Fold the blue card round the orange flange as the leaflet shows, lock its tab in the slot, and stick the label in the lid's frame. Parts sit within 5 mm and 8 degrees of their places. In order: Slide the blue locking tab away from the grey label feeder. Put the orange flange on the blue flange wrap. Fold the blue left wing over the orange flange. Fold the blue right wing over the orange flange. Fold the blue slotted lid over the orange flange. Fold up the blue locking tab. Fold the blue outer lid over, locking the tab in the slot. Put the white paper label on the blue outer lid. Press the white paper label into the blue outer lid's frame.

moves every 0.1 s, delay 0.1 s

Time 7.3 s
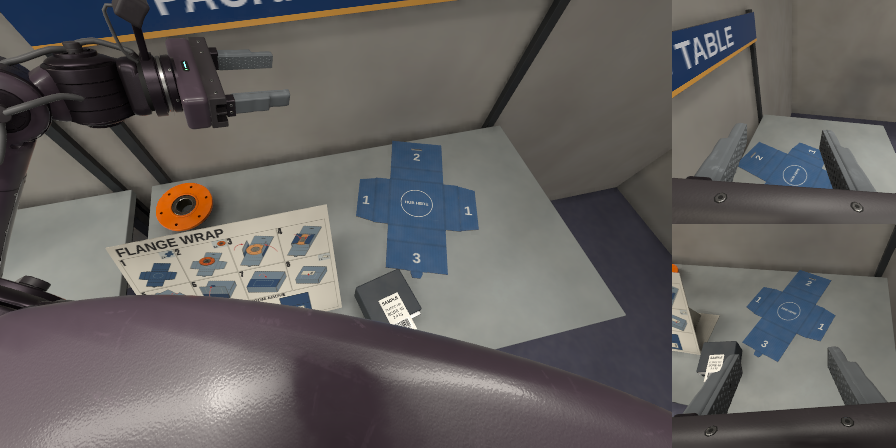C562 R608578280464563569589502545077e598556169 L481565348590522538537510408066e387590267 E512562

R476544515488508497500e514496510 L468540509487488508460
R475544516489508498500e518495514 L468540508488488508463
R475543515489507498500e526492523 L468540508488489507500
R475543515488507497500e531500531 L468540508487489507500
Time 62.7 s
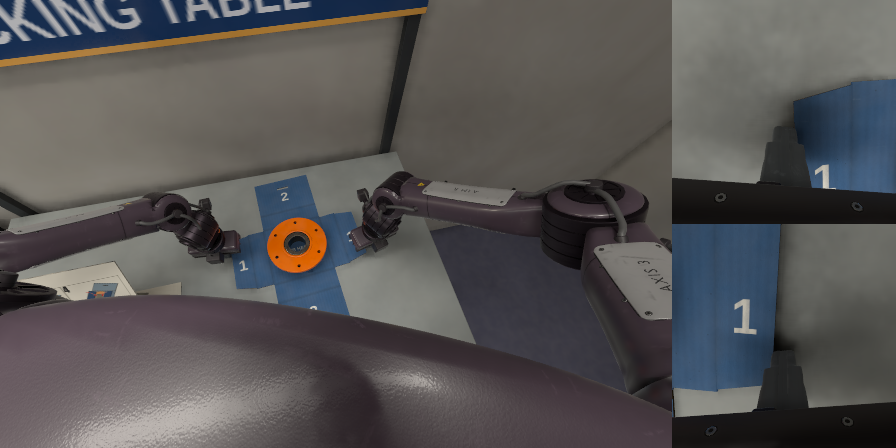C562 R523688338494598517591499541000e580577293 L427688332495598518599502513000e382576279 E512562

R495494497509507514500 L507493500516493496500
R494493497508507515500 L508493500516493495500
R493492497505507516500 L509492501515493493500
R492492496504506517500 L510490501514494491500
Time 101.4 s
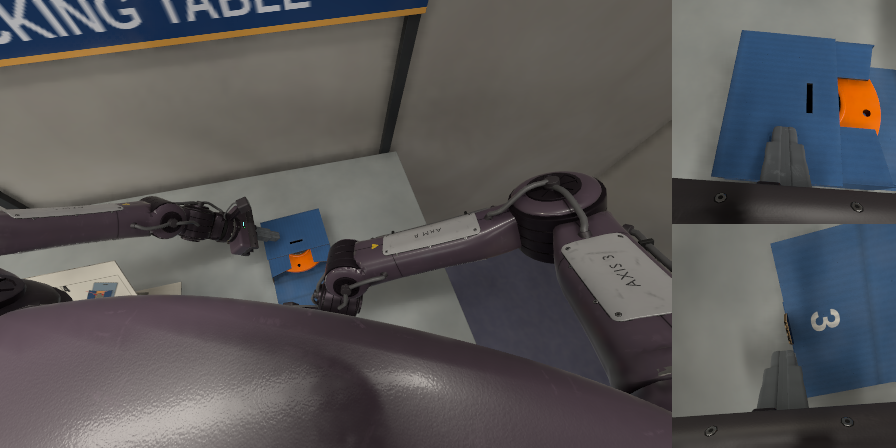C562 R496681283491600496488503599000e567577297 L462675339565574519527501404000e383569287 E512562

R503508498500501494500
hold
hold
hold
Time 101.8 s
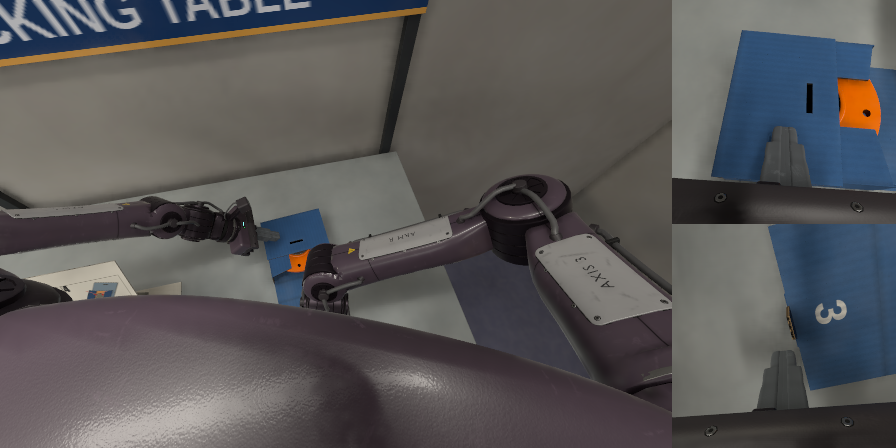C562 R497683282501600497490503599000e560579297 L462675339565574519527501404000e383569287 E512562

R501510499
R501519499
R500518499
R500513502
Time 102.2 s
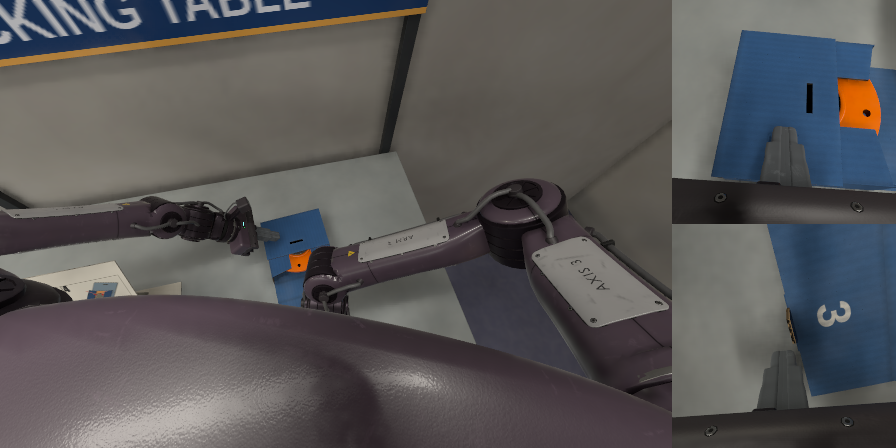C562 R497687282501600496490504599000e559580296 L462675339565574519527501404000e383569287 E512562

R499508503
R499503504
R499502505501500501500
R499500505501500502500
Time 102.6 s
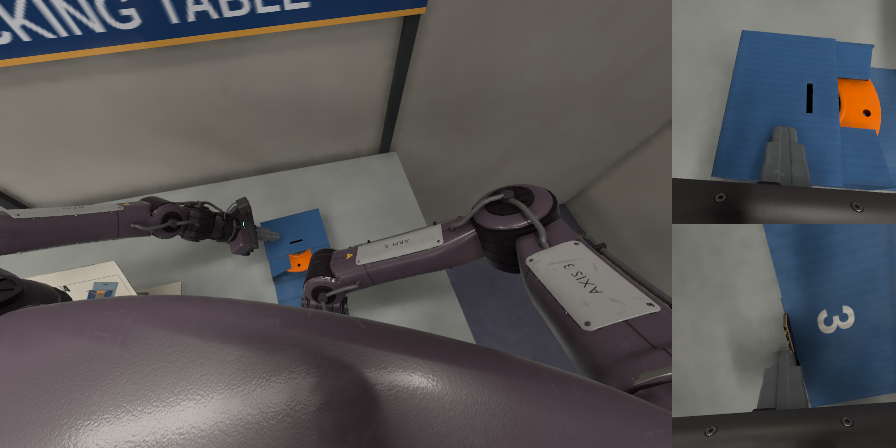C562 R497690283501600496490504599000e558582296 L462676339565574519527501404000e383569287 E512562

R500498503500500506500
R500496503500500511500
R500494503501499515500
R500493503502497517500
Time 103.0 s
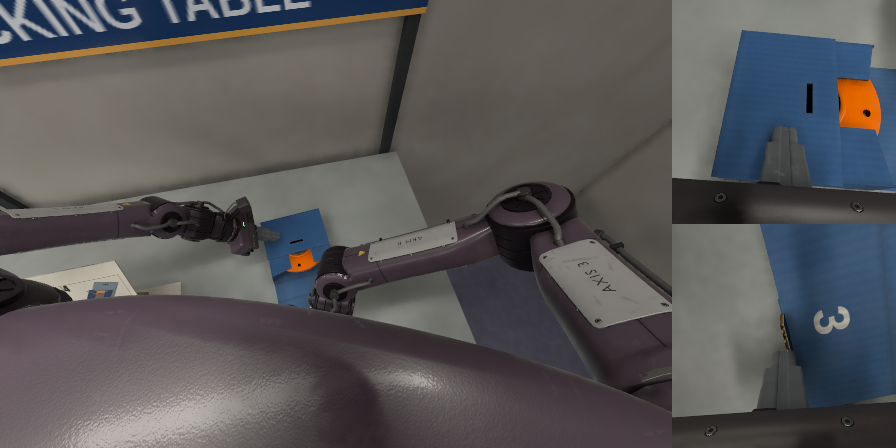C562 R497689283492600495489504599000e565580296 L462675339565574519527501404000e383569287 E512562

R500492504503496517500
R500492504504494517500
R500492505505493517500e537498486
R499491506506493516500e535501483
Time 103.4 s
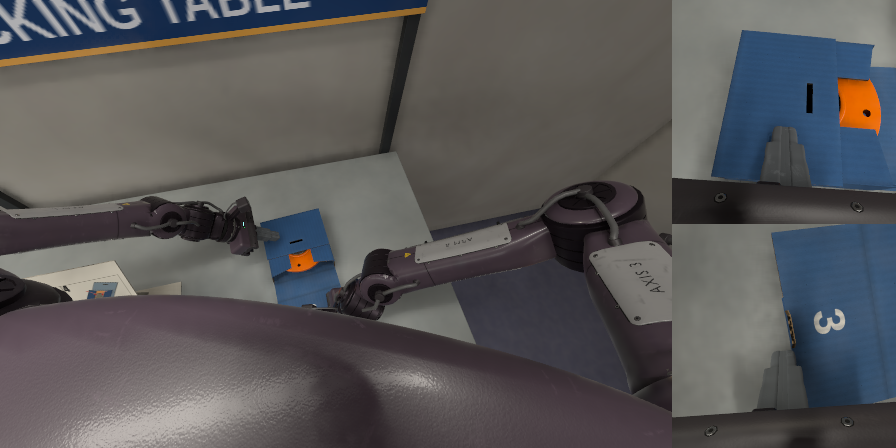C562 R496686284467595497482497598000e581577293 L462675339565574519527501404000e383569287 E512562

R499489507507494516500
R498487508509494516500
R498485510512496514500
R497483513514498512500
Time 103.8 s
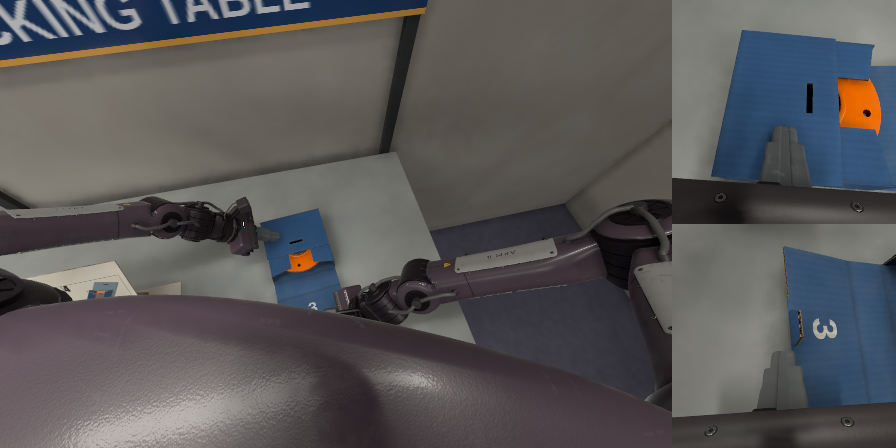C562 R496682285446584501474482595000e593577286 L462676339565574519527501404000e383569287 E512562

R495482518516499510500
R494481523517499509500
R493484526517499508500
R493491524514499507500
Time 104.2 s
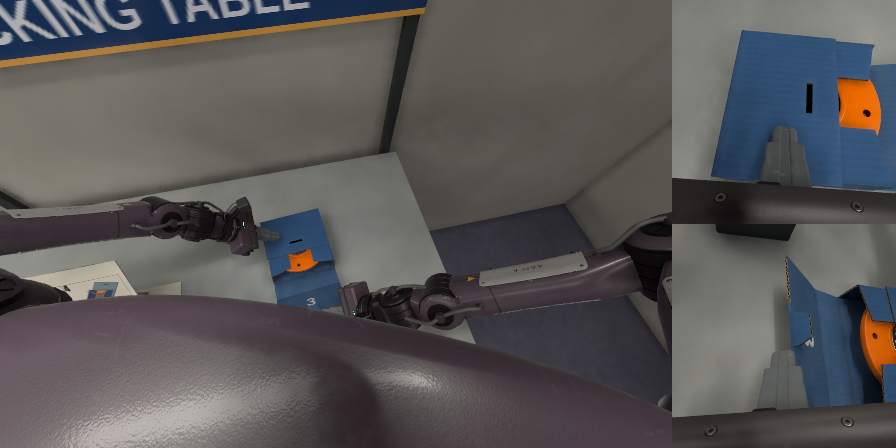C562 R494675289434574513474461589000e600576282 L462676340565574519528501404000e383569287 E512562

R495498517508498508500
R497504512503497508500
R498510508500496507500
R498513508499497506500
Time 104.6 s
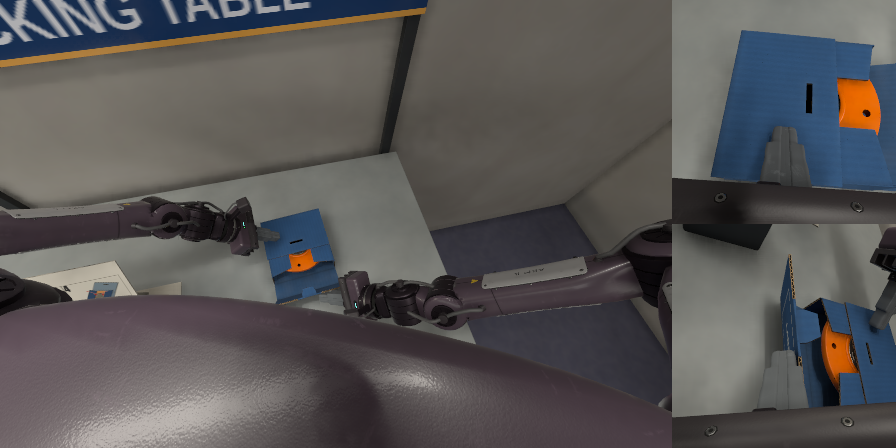C562 R492671297426563522477445580000e600578281 L462676339565574519527501404000e383569287 E512562

R498509509497497505500
R498502510495497504500
R496494517494498503500
R494488523491499501500
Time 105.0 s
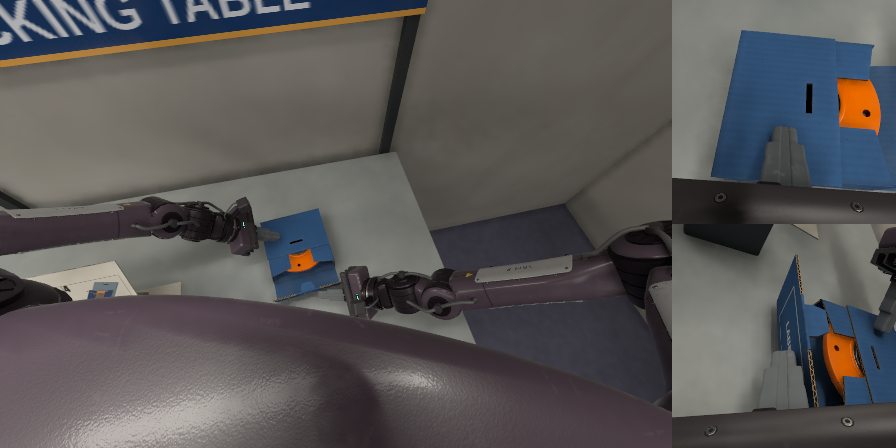C562 R491675301419557514477447581000e598580282 L462676339565574519527501404000e383569287 E512562

R493488525489502500500
R493490526487506500500
R493493522487510500500
R494495520488513501500
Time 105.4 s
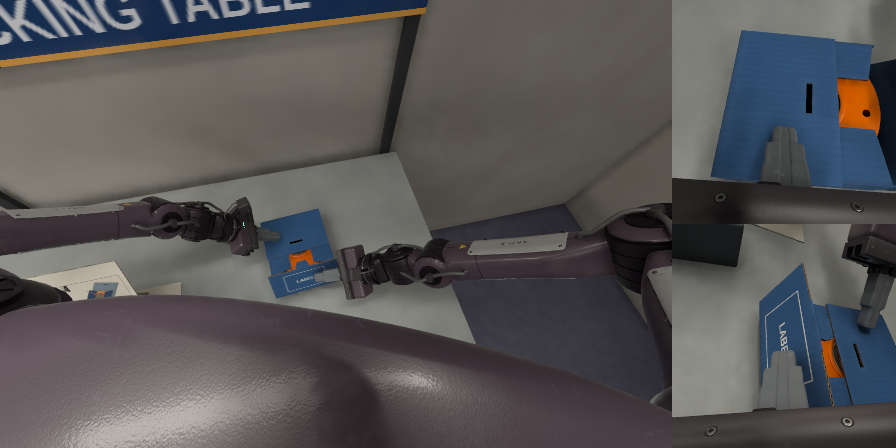C562 R489670310418557507480461590000e595576286 L462676339565574519527501404000e383569287 E512562

R494498518489515501500
R494501517489515501500
R495503516489515500500
R495503515489515500500
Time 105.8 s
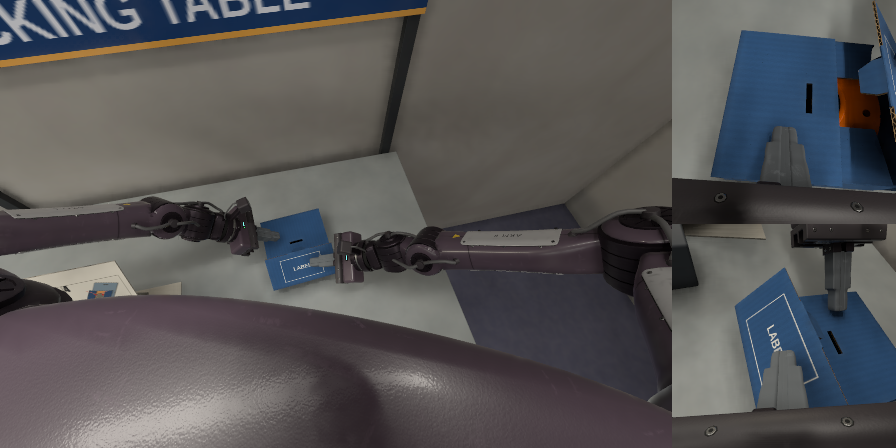C562 R486669319420558513500478598000e594579285 L462676339565574519527501404000e383569287 E512562

R496503513490514499500
R496502512491513499500
R497500510493510499500
R497500508495508499500
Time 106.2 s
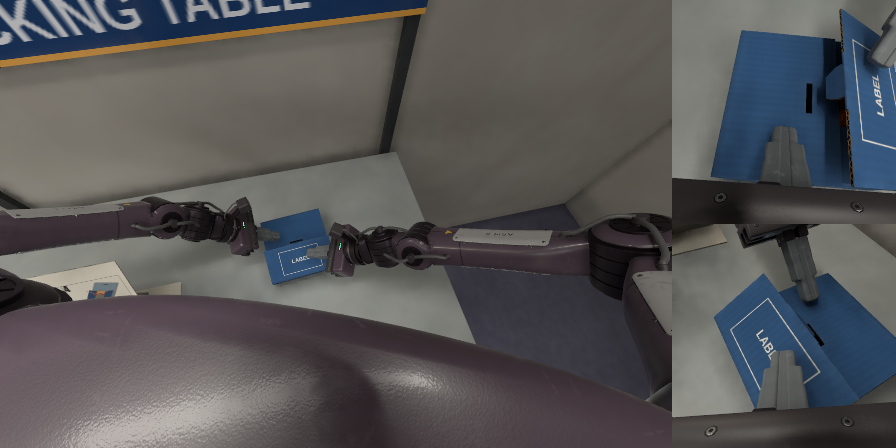C562 R484670325424562521521494598000e592582285 L462676339565574519527501404000e383569287 E512562

R496500510496507499500
R496501512497506499500
R497504508499504500500
R500507501
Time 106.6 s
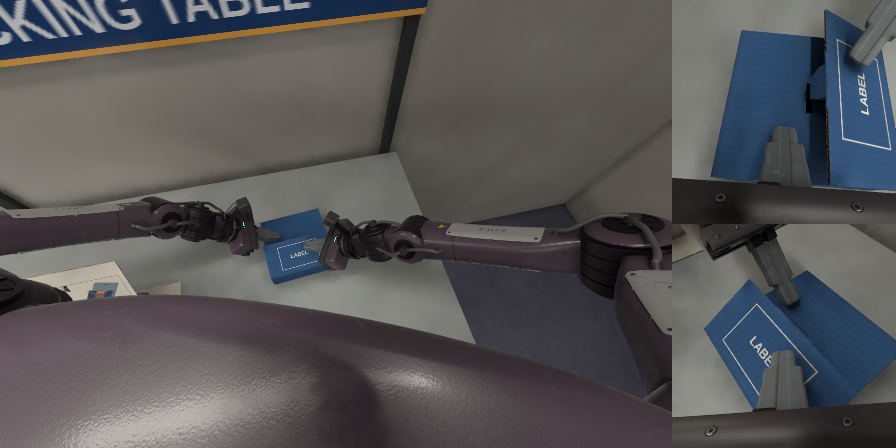C562 R483669329428564524532500595000e589582286 L462676339565574519527501404000e383569287 E512562

R501506496
R502506494
hold
hold
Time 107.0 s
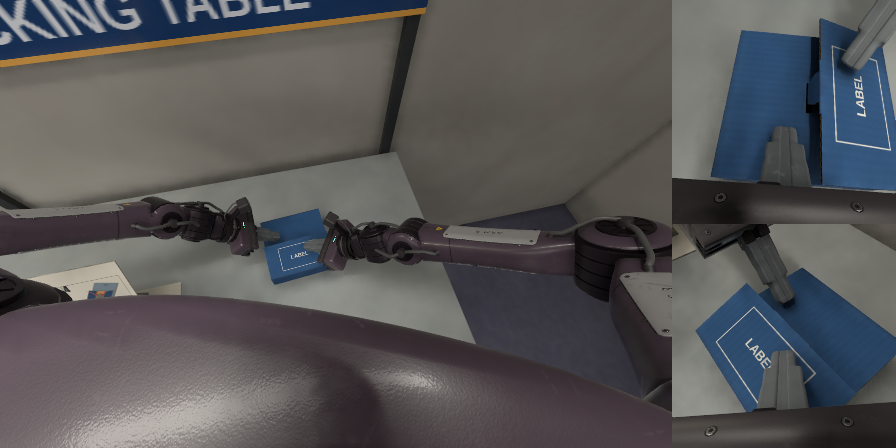C562 R483671330428564526533500594000e589584285 L462676339565574519527501404000e383569287 E512562

hold
hold
R500502499
hold
hold
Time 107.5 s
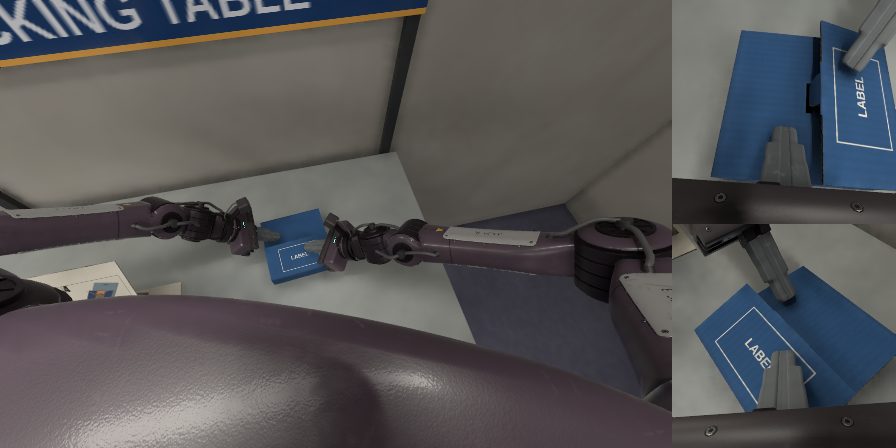C562 R483671329428564526533500594000e589584285 L462676339565574519527501404000e383569287 E512562

R500501499
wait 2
R500501500
R500500500
hold
R500501500
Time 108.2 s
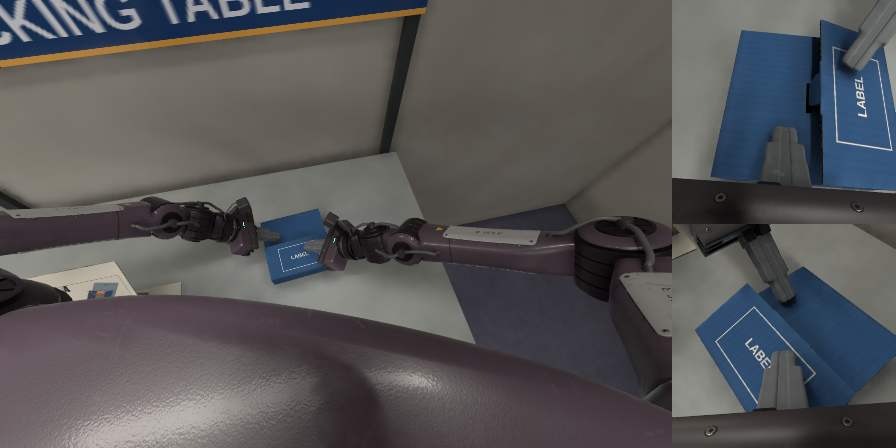C562 R483671329428564525533500594000e589584285 L462676339565574519527501404000e383569287 E512562

hold
hold
R500504500
R500507501
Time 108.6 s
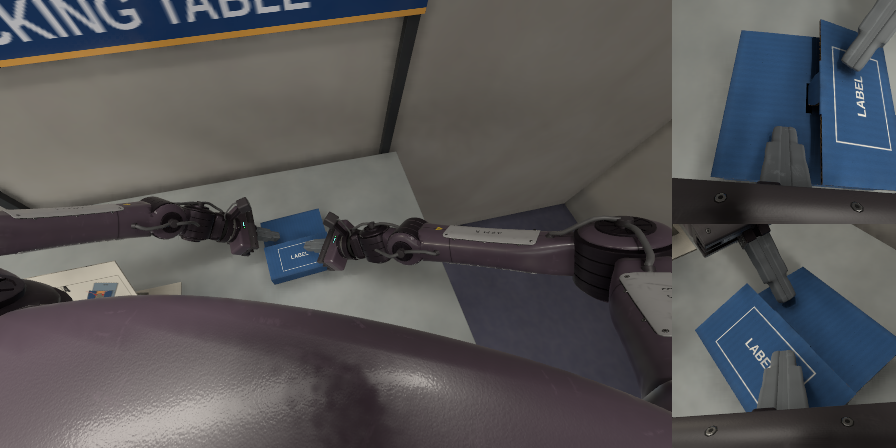C562 R483671330428564525533500594000e589584285 L462676339565574519527501404000e383569287 E512562

R500508502
R499509503
R499509503
R499507502
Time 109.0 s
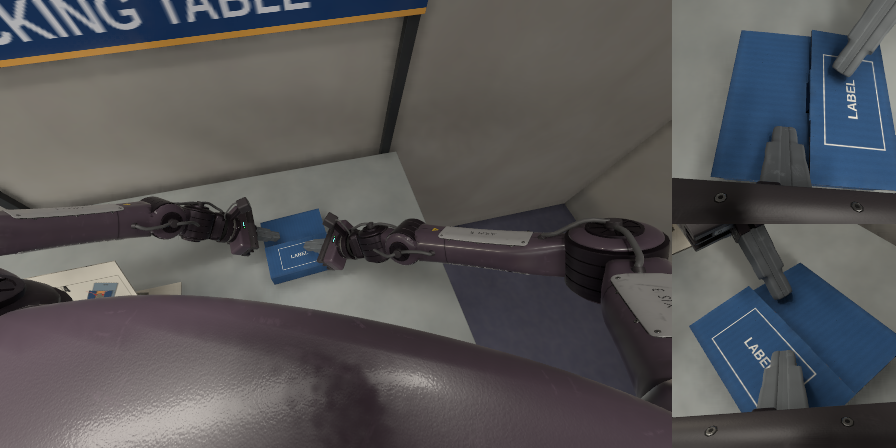C562 R482674331427564525533500594000e587585285 L462676339565574519527501404000e383569287 E512562

R500506501
R502507500
R502508499
hold
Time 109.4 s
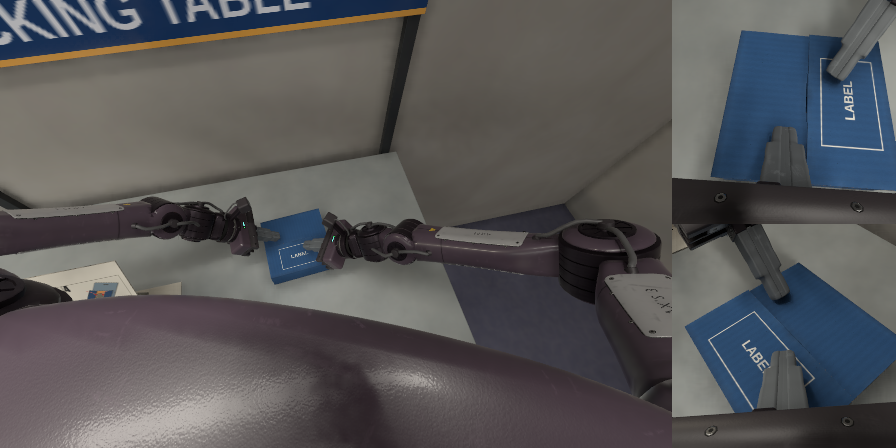C562 R481675332427563526533500594000e586586285 L462676339565574519527501404000e383569287 E512562

R502508498
hold
R503508498
hold
R503506498 L500504497
R503497498 L500494497
R503486500499499498500 L500482493499500500530
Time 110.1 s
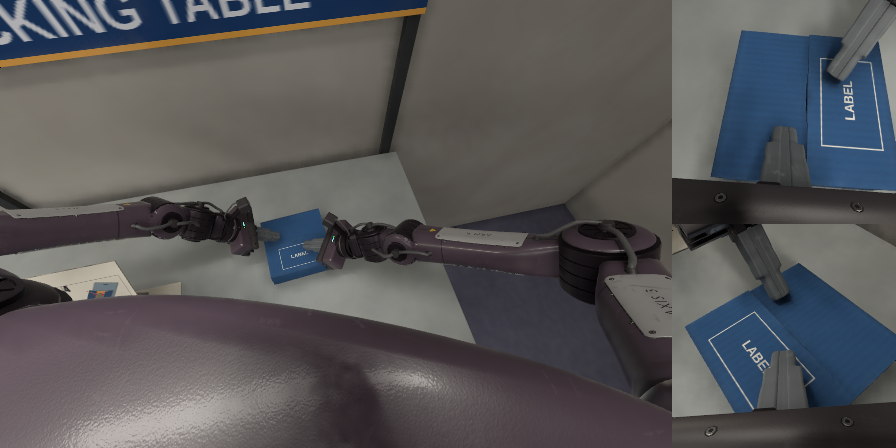C562 R482675332427563526533500594000e586586285 L462676339565574519527501404000e383569287 E512562

R503472505498494497500 L500472483498498498500
R506467508497489496500 L499470468495496496500
R508468511496487495500 L499471459494496494500
R508469513495485495500 L499473455493496493500
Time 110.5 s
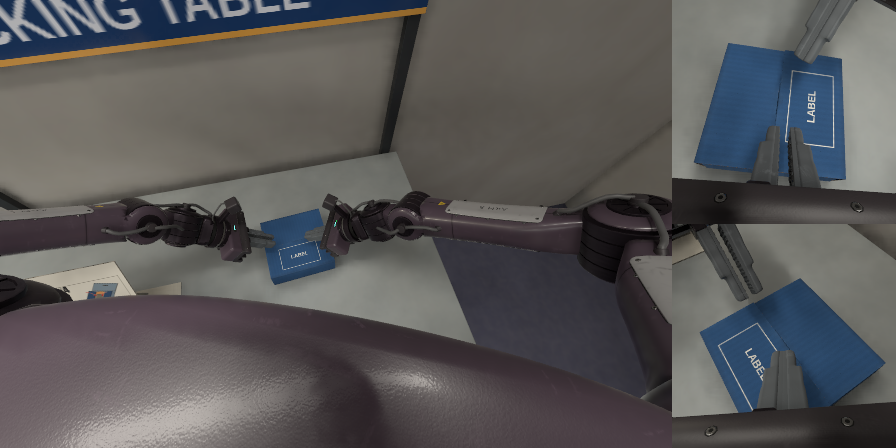C562 R484663334428568515522502597000e588577289 L461664329567572517531494405015e378561281 E512562

R508470514495484495500 L499474454493495493500
R509471514495484495500 L499475454493495493500
R510471513495484494500 L497476453492495493500
R510471513495484494500 L496478453491494492500
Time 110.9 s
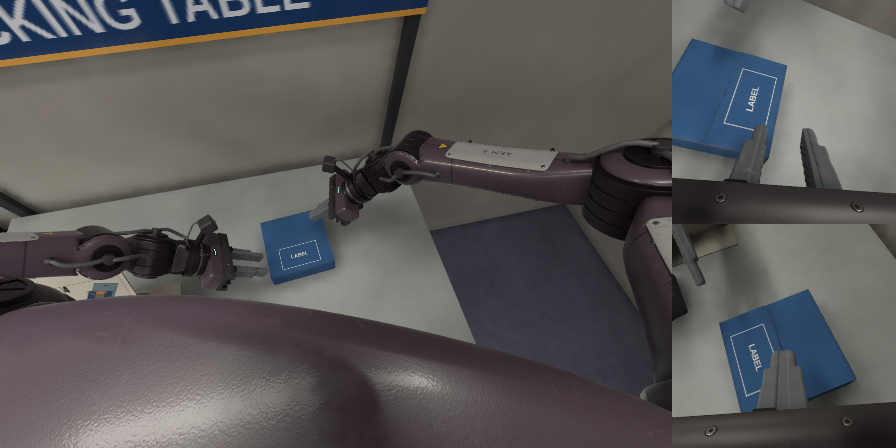C562 R488650341433573493499509600000e583563297 L460652308573567515537480409030e373547270 E512562

R510472513495485495500 L495483454490493490500
R509475511495487495500 L493487456489492489500
R507481508496490496500 L492492461489492489500
R505487505498493498500 L492496465488492489500
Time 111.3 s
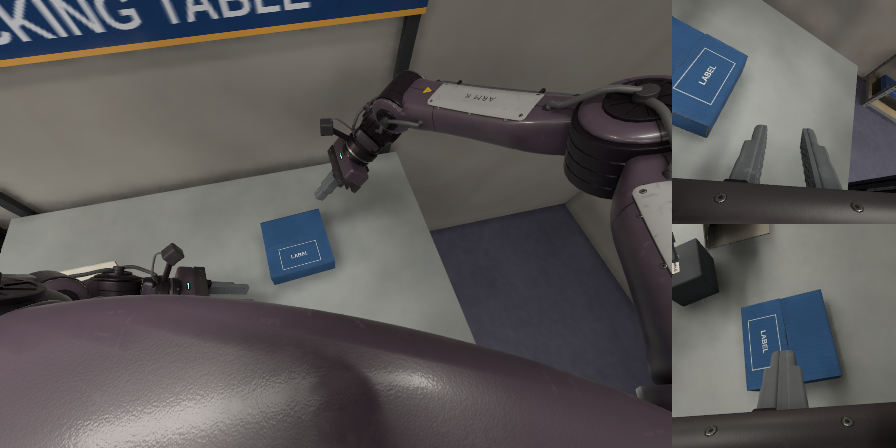C562 R491639346441577475481516597000e571551303 L457645291579560514542463417030e372535264 E512562

R503494502 L491500467488492489500
R501499500500499500500 L491502470489492489500
L491504473489492489500
L490506474488492489500
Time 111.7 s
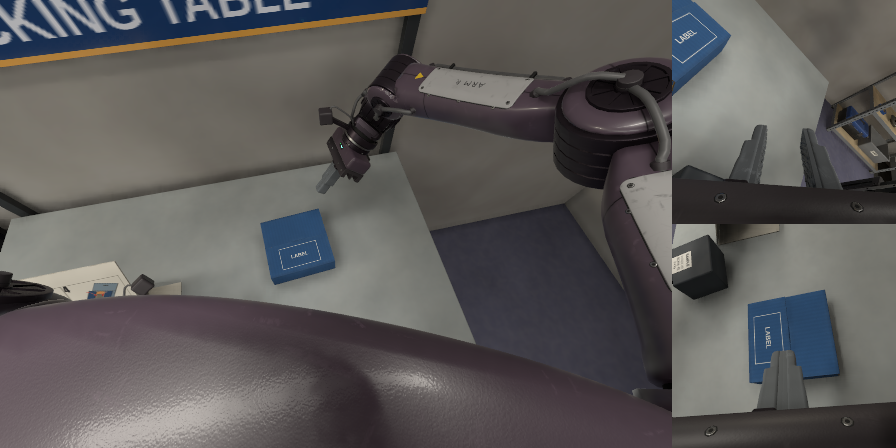C562 R492635348444577470475519595000e566547304 L452644276587547515544440433030e372534264 E512562

R501501499 L489508477488492489500
L489509478489491490500
L489510479489491490500
L489511479489492489500
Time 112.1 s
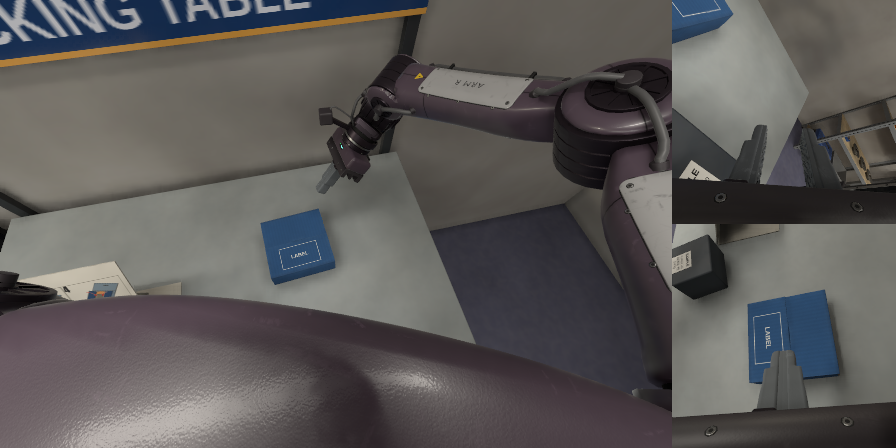C562 R492635348444577470475519595000e566548304 L447647266592535519540422452030e372543266 E512562

L489511480489492489500
L489511481488492490500
L489511482489492490500
L489511482489491490500e508540483
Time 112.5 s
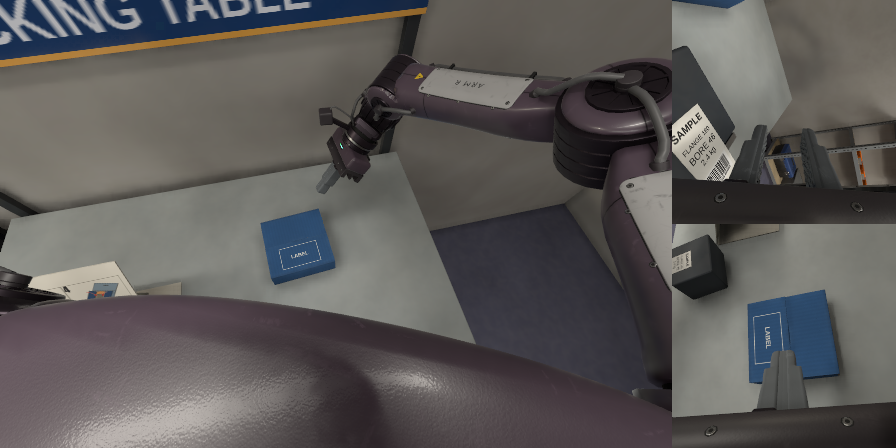C562 R492635348444577470475519595000e566548304 L441651258594524524531409472030e374560268 E512562

L491509484491492491500e507531477
L494507486492494492500e505521473
L495507489493495493500e502511467
L494508488493494493500e504507461
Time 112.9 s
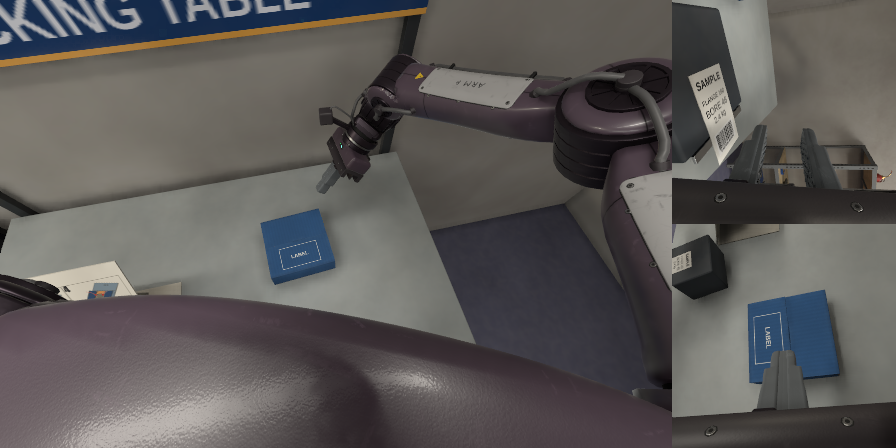C562 R493635348444577470475519595000e566548304 L438655251594515531520403488030e377575259 E512562

L492508488493494493500e506506456
L491508488493495494500e508504455
L493507489494495495500e511504462
L495505492496496497500e509504472
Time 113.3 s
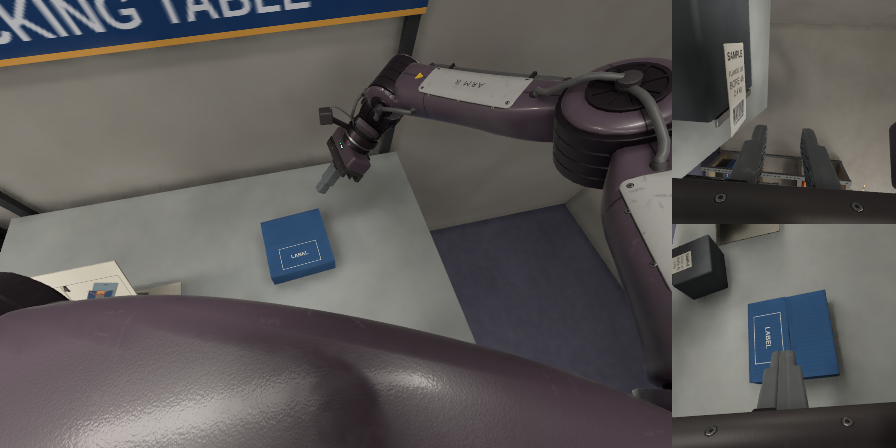C562 R493635348444577470475519595000e566548304 L434658246592510537511401500030e380578240 E512562

L497503496498498498500e506501485
L499502499
hold
hold
